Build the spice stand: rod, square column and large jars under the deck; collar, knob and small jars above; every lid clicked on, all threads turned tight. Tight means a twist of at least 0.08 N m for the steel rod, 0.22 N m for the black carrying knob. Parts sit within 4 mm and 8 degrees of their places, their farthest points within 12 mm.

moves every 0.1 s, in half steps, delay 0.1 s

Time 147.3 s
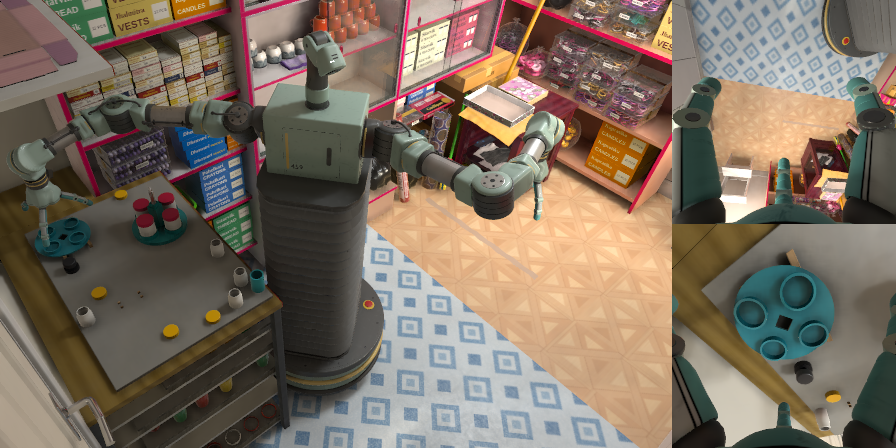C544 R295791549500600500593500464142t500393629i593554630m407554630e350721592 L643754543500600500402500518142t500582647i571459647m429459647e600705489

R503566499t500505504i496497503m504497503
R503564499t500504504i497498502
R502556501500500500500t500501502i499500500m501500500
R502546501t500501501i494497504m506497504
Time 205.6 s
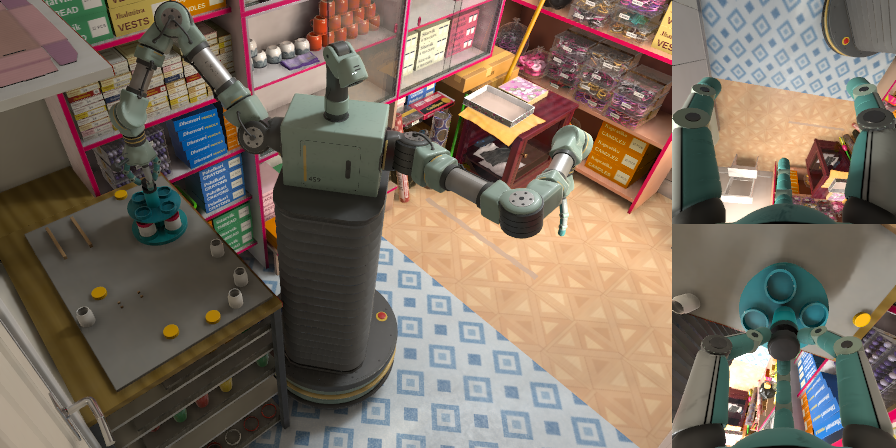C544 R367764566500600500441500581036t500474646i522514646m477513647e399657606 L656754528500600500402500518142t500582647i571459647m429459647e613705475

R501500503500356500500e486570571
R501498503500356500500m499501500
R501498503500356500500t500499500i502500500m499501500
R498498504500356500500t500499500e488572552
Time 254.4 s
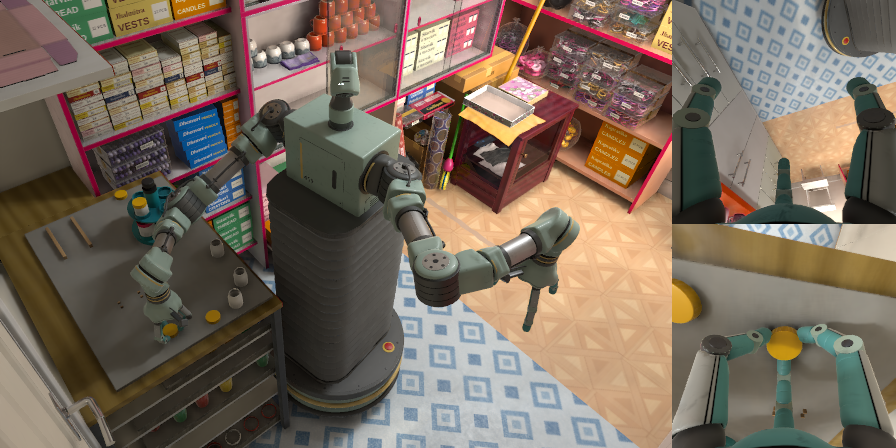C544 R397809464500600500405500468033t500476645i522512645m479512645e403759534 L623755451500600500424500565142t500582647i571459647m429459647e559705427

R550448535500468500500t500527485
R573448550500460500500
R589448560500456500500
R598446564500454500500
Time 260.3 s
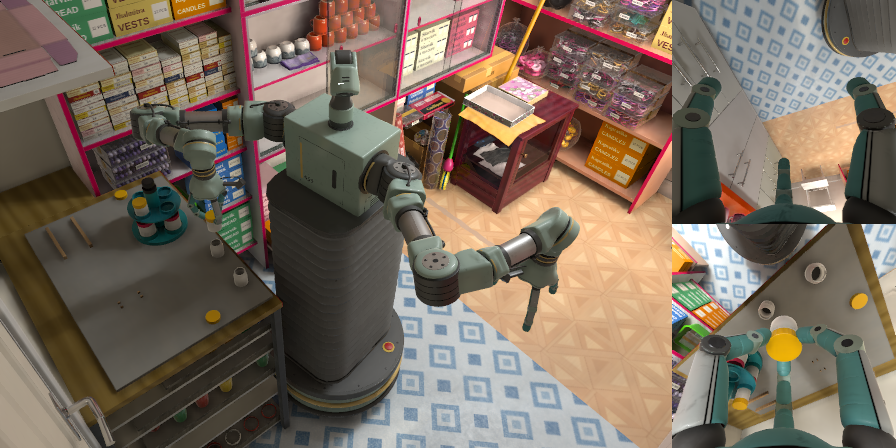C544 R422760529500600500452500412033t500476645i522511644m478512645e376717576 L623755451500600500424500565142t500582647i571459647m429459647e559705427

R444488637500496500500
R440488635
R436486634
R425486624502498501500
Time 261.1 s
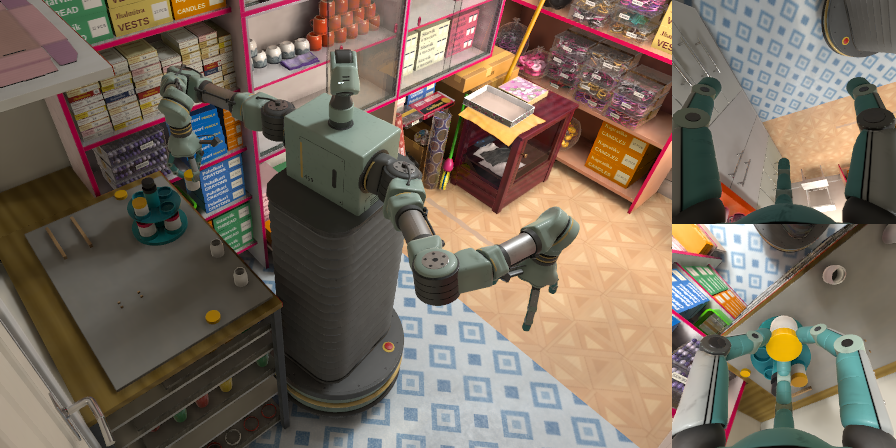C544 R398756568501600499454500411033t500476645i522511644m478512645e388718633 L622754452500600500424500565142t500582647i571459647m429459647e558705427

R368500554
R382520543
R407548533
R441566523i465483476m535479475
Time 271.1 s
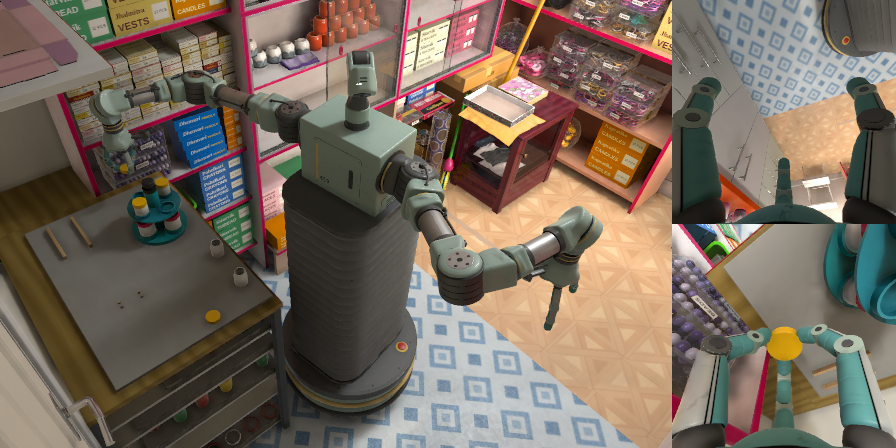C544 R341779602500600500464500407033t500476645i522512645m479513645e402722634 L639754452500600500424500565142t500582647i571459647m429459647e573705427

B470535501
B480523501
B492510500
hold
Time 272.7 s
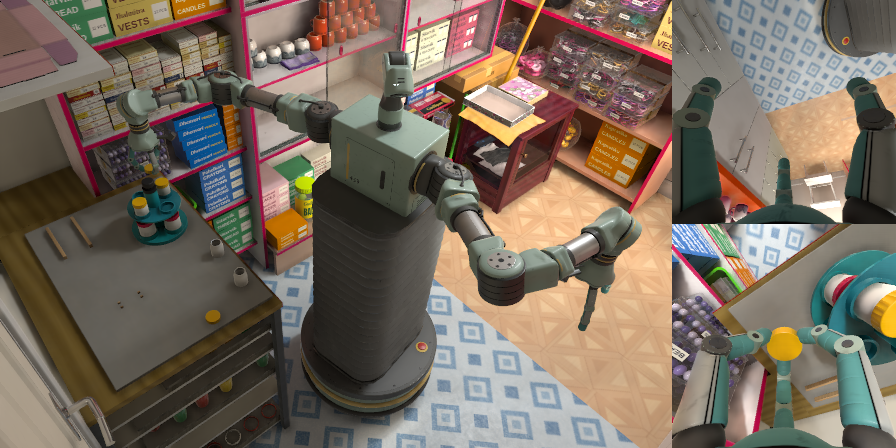C544 R358779602500600500464500407033t500476645i521513645m478512646e421722633 L655754452500600500424500565142t500582647i571459647m429459647e592705427

R537474493
R572476483500498500500
R602488476
R626502467500496500500
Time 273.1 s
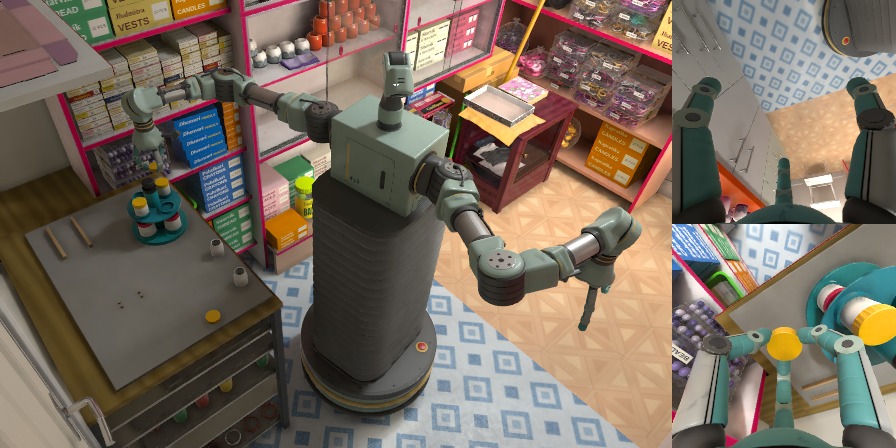C544 R364776600500600500464500407033t500476645i521513645m478512646e423721637 L655754452500600500424500565142t500582647i571459647m429459647e592705427

R636508461t500528484i466481476m535481475
R633510448498496499500
R626512436
R611512416499496497500
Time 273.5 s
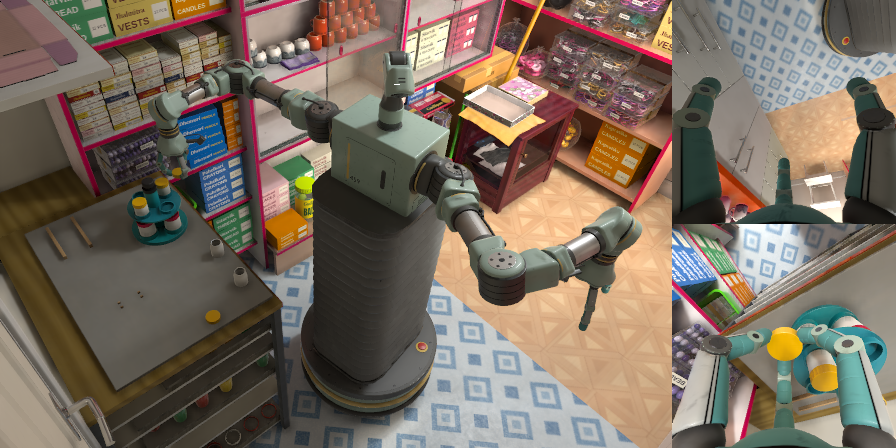C544 R385777593499600500466500406033t500476645i522512645m479513645e430720646 L656754452500600500424500565142t500582647i571459647m429459647e592705427

R598512401501496498500
R585512387501496498500
R572512381501496498500
R566512376498496499500
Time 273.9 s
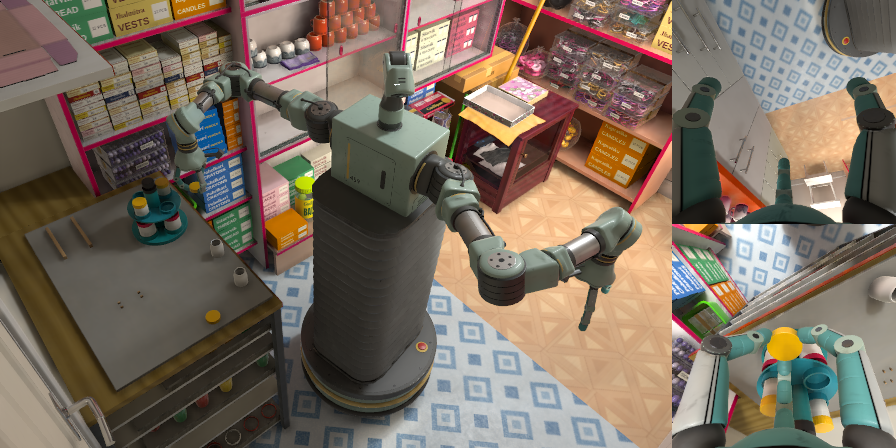C544 R400780577499600501468500405033t500476645i522512645m479513645e428720644 L655754452500600500424500565142t500582647i571459647m429459647e591705427

R560510374498496499500e439520400
R560510374498496499500e441516390
R557510375
R555510384500496500500
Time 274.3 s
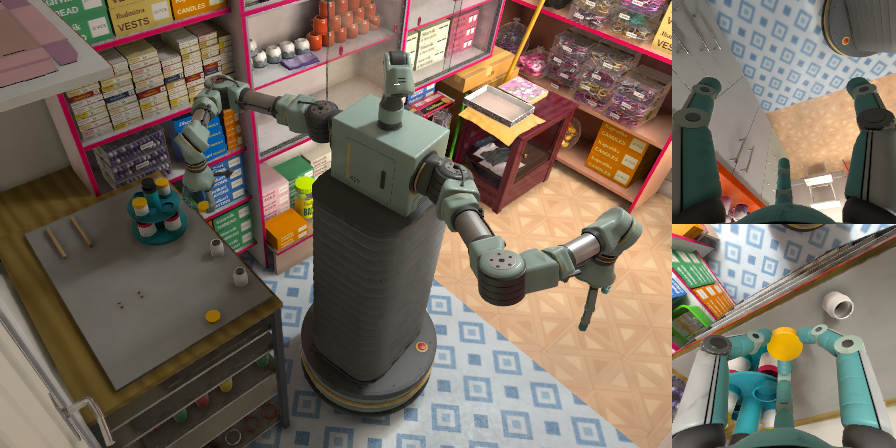C544 R409782557500600500470500405033t500476645i522512645m479513645e419724629 L655754452500600500424500565142t500582647i571459647m429459647e592705427

R548508399
R538506421
R527504442
R518502467
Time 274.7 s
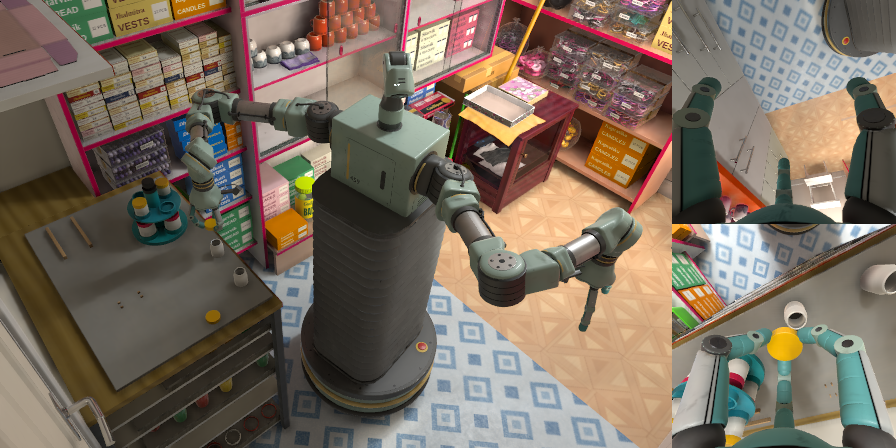C544 R417784540500600501471501404033t500476645i522512645m479513645e412726612 L656755452500600500424500565142t500582647i571459647m429459647e592705427

hold
R504498497
hold
hold
hold
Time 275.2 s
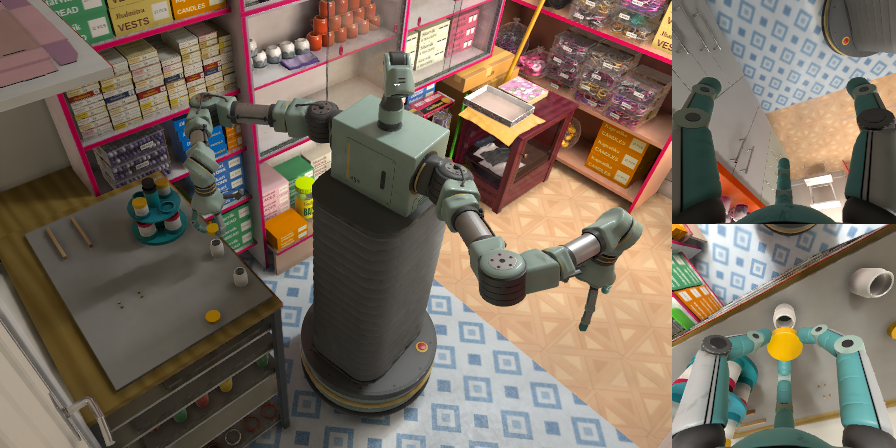C544 R418784537500600500471500404033t500476645i522512645m479513645e411726607 L656755452500600500424500565142t500582647i571459647m429459647e592705427

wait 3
R501520503
R501542503
R503562504
R504564502
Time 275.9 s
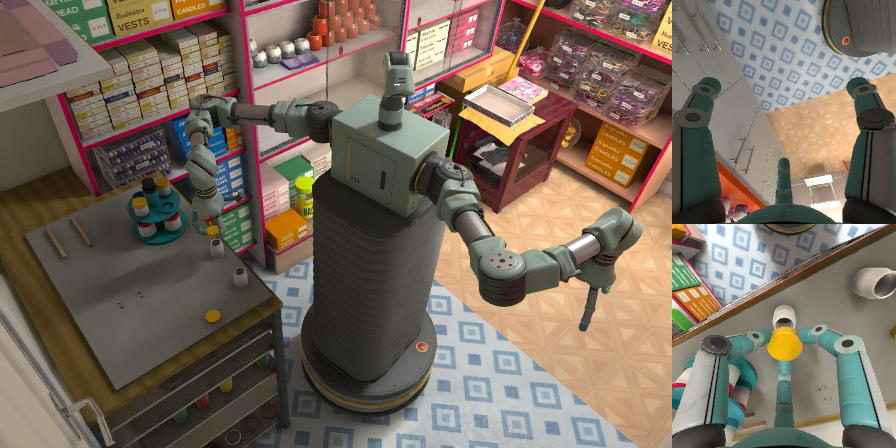C544 R418788537500600500471500404033t500476645i522512645m479513645e411727607 L656755452500600500424500565142t500582647i571459647m429459647e592705427

R502556501i465482476m534479476
R502544501
R501526503
hold
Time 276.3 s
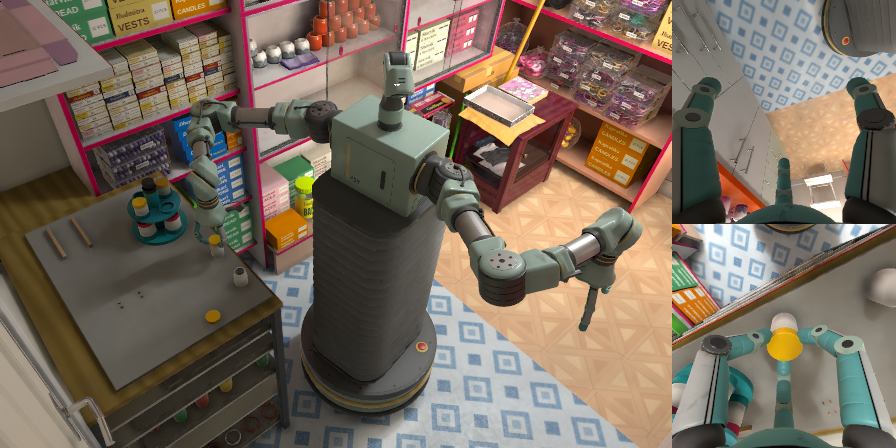C544 R418797537500600500471500404033t500476645i521513645m478512646e411732607 L656754452500600500424500565142t500582647i571459647m429459647e592705427

R501502503m536480475
hold
hold
R501508503
R501520503
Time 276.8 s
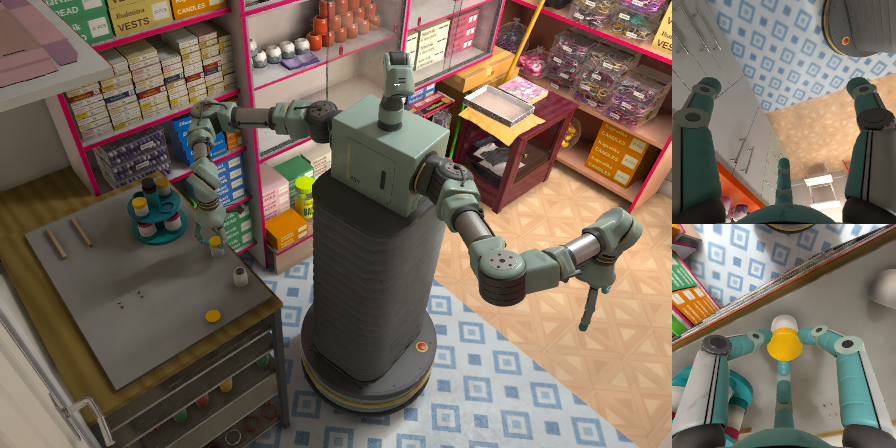C544 R418798537500600500471500404033t500477645i521513645m478513646e411733607 L656755452500600500424500565142t500582647i571459647m429459647e592705427

R501528503
R500528500
R501526503
Rt500527485i467480476m536479474
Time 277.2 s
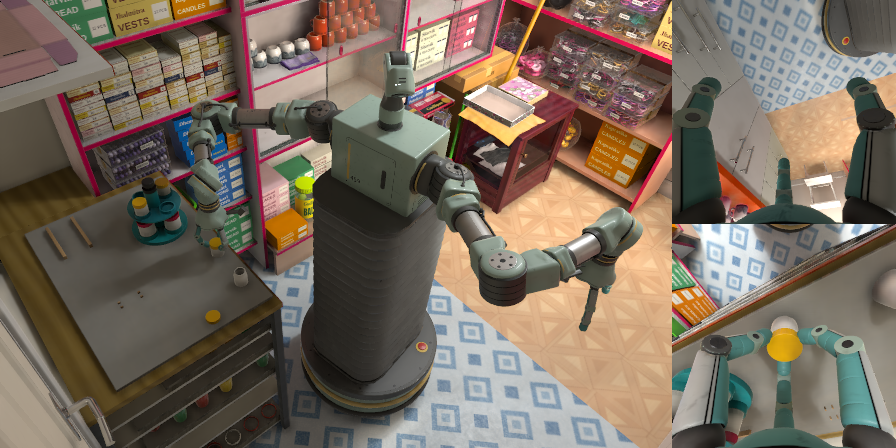C544 R418800537499600500471500404033t500477645i521513645m478513646e411734607 L656755452500600500424500565142t500582647i571459647m429459647e592705427

R499524502
hold
hold
hold
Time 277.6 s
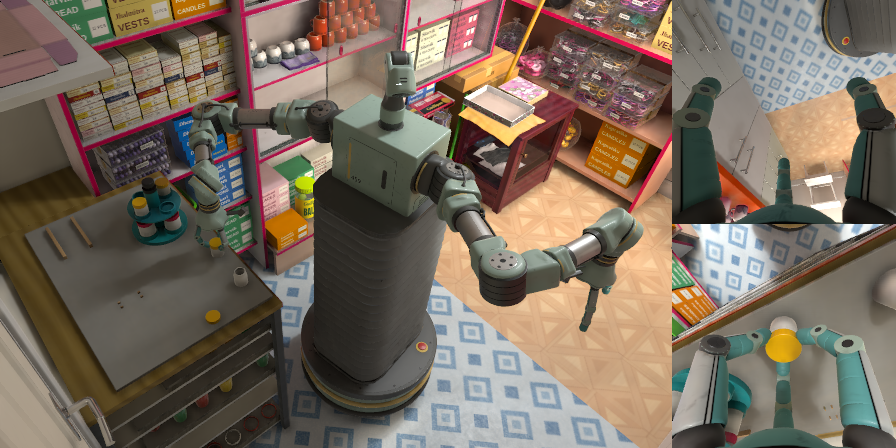C544 R418800537499600500471499404033t500475645i521511643m478511645e411734607 L656755452500600500424500565142t500582647i571459647m429459647e591705427

R499496506501496498500i467482478m536481475
R497468507501492498500
R481432517501484498500
R461400526498480499500
R438390541498478499500
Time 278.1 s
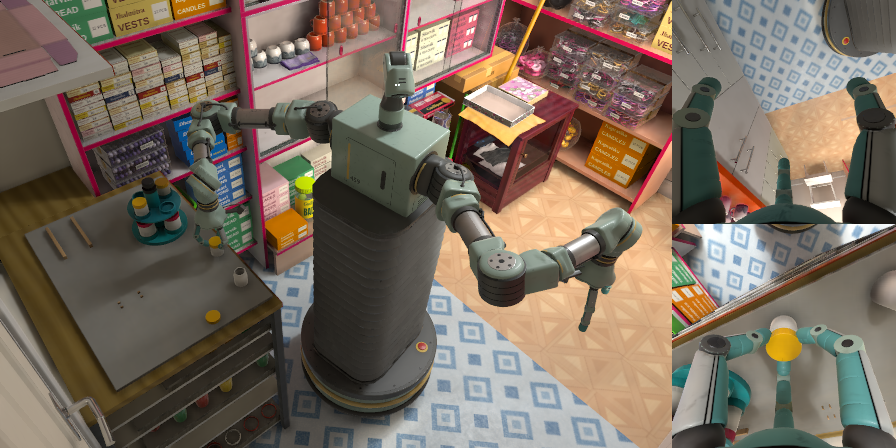C544 R418797537500600500475500403033t500476645i521511644m478512645e411733607 L655754452500600500424500565142t500582647i571459647m429459647e591705427

R422398552500478500500
R408408558500478500500
R401414559500476500500
R397422562500476500500
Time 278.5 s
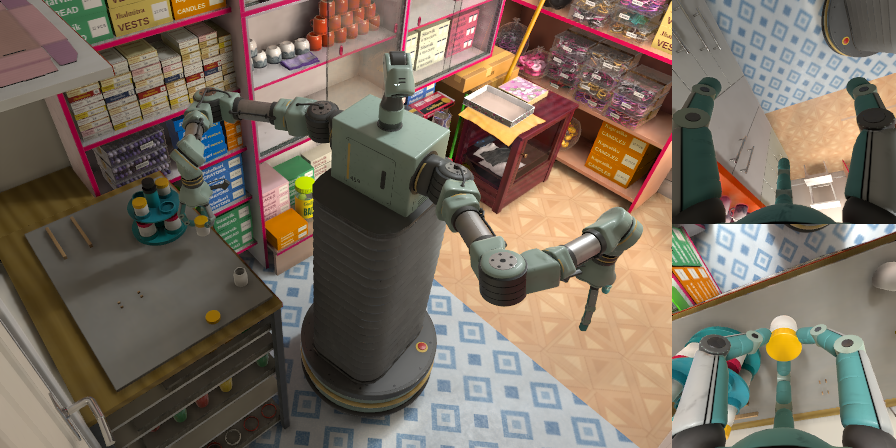C544 R407781544500600500487500401033t500476645i521511644m478512645e413725615 L656755452500600500424500565142t500582647i571459647m429459647e592705427

R397430564500474500500
R400448561499478502500
R408466558499482502500
R425484546501488503500
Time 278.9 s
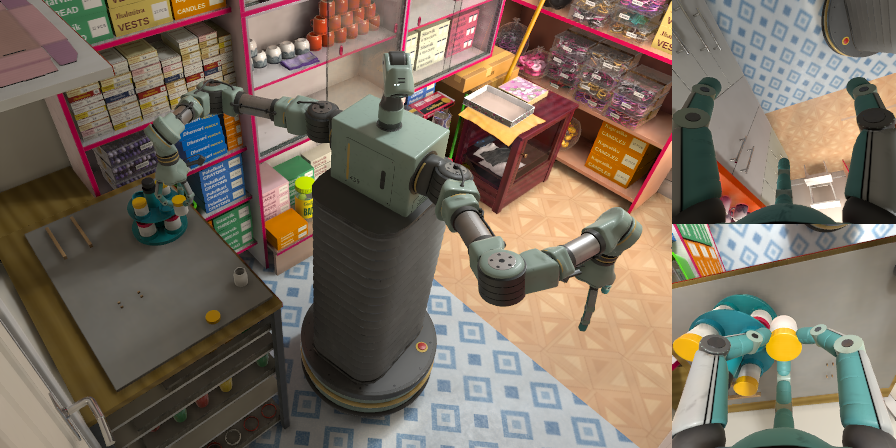C544 R390769554501600500500500400033t500476645i521511644m478512645e414722620 L655754452500600500424500565142t500582647i571459647m429459647e592705427

R445496536502490501500i466482476m535479475
R467500522
hold
hold
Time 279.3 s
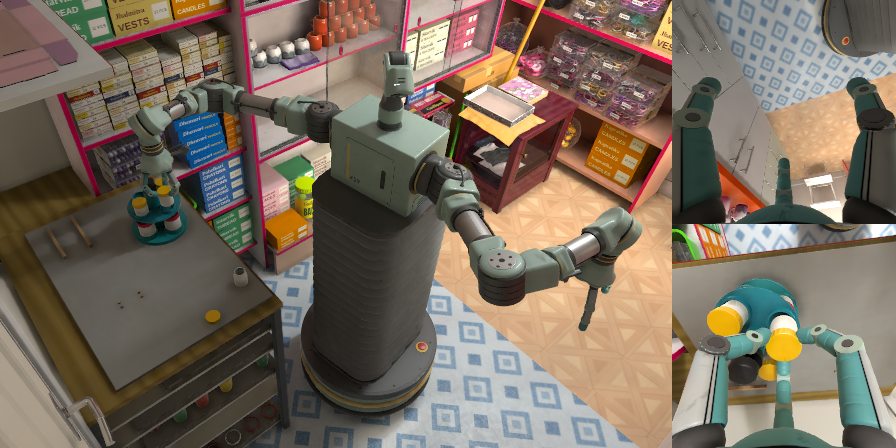C544 R379768561500600500507500400033t500476645i521512644m478512645e415722620 L655754452500600500424500565142t500582647i571459647m429459647e592705427

hold
R502498501
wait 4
R503508499
R501520498
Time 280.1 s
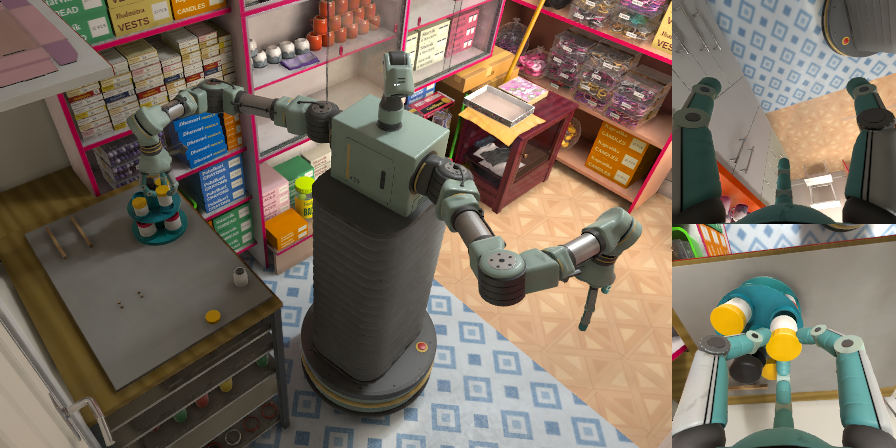C544 R379768561500600500507500400033t500476645i521512644m478512645e415722620 L655754452500600500424500565142t500582647i571459647m429459647e592705427

R501528498
R500528500
R502524501
R502522501
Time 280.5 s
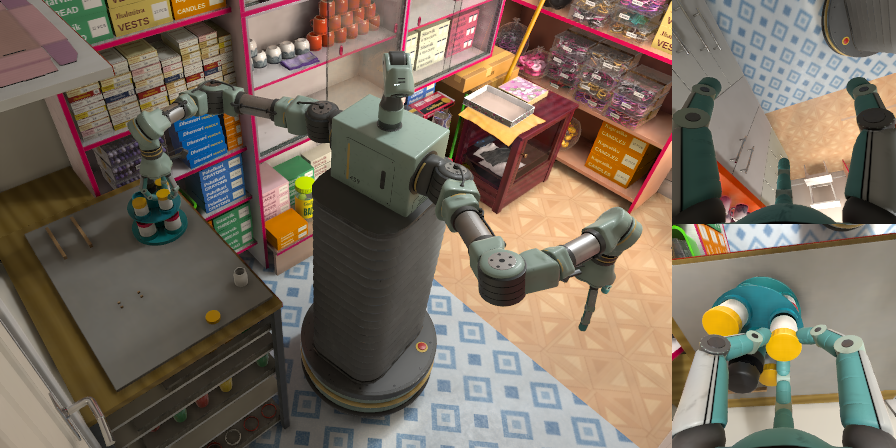C544 R379772561500600500507500400033t500476645i521512644m478512645e415723620 L655754452500600500424500565142t500582647i571459647m429459647e592705427

hold
hold
hold
Rt500527486i466482476
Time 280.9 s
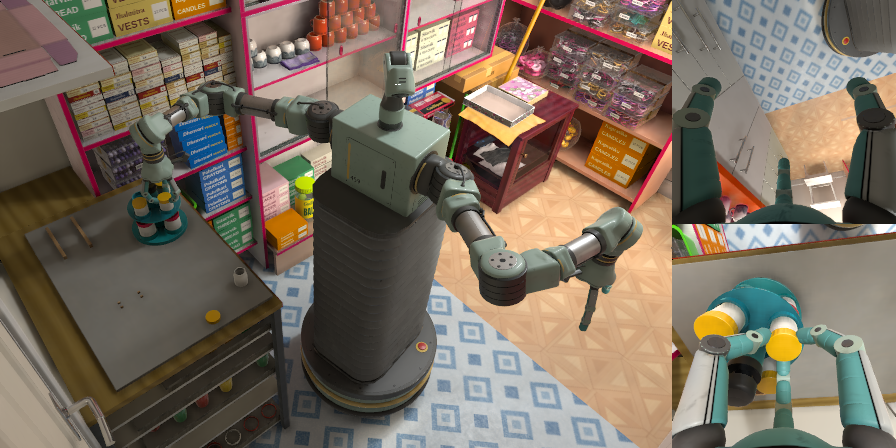C544 R379775561500600500507500400033t500476645i521512644m478512645e415724620 L656755452500600500424500565142t500582647i571459647m429459647e592705427

hold
hold
R501498503t500515494i481490490m520488490
Rt500501500i499500500m501500500
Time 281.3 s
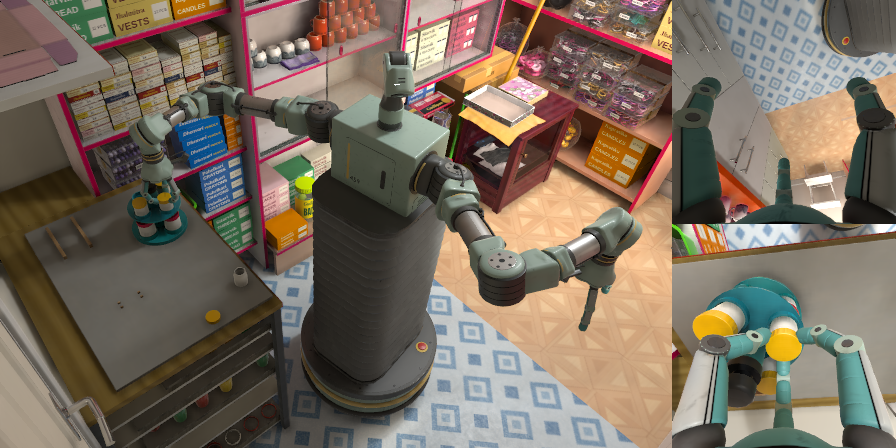C544 R379775561500600500507500400033t500475645i521512644m478512645e415724620 L656754452500600500424500565142t500582647i571459647m429459647e592705427

R501496503t500499500i501501500m499501500
R501496503t500498500i502501500m498501500
R501494503t500497500i502501500m498501500
R502492501t500494500i505503501m494503500
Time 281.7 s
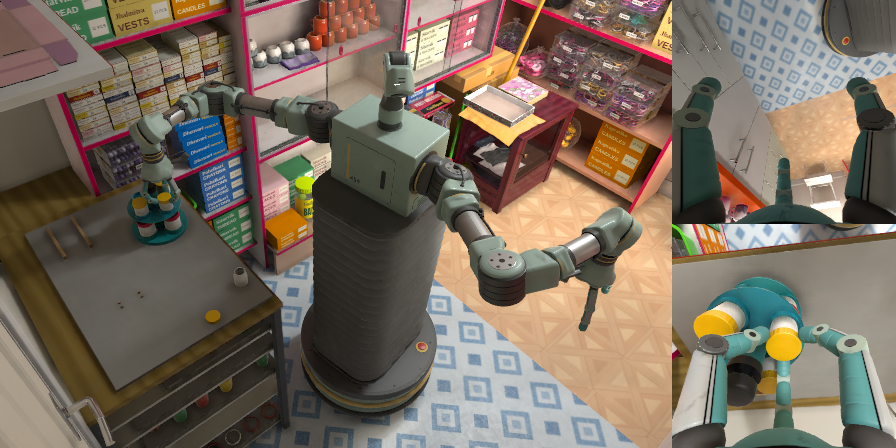C544 R379775561500600500507500400039t500472645i524513645m475513646e415724621 L655754452500600500424500565142t500582647i571459647m429459647e592705427

R502486501t500493500i506504501m494504500
R503480499t500495500
R503468499t500498501i503502501
R506458492t500499501
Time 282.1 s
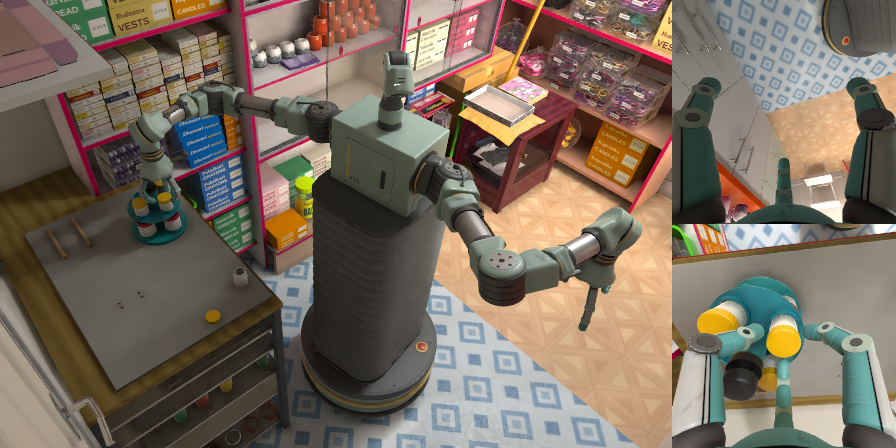C544 R379773561500600500507500400053t500466646i529517646m470517646e415724621 L655754452500600500424500565142t500582647i571459647m429459647e592705427

R521456466i501501501
R539464432500498500500
R555488402
R565512387500496500500
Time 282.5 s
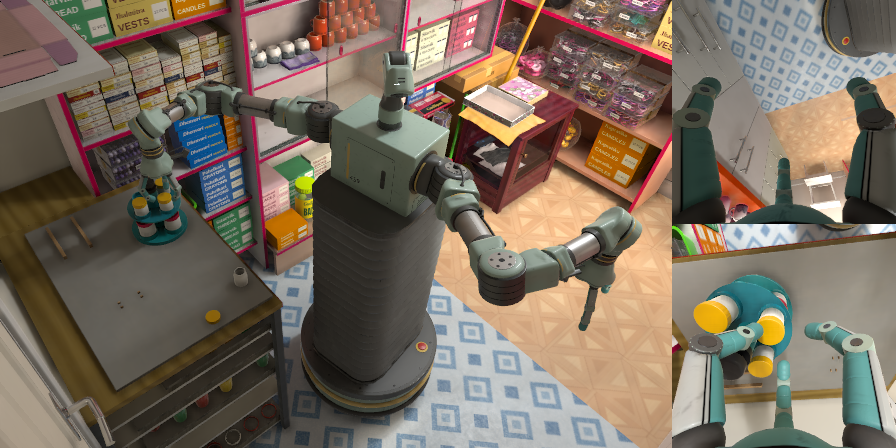C544 R382767554500600500507500400055t500465646i531518647m469517646e413722617 L655754452500600500424500565142t500582647i571459647m429459647e592705427

R567530381500496500500
R568538380
R568540380500496500500
R568540380
